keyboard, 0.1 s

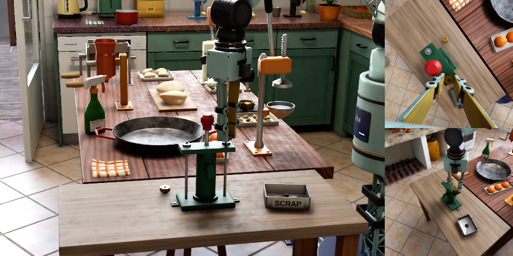R 107 581 1744, 0 100 0, 56 0 83, 31. Camera 1562, 0 31 95, 100 -1 0

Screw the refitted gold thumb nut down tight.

> q1 z11
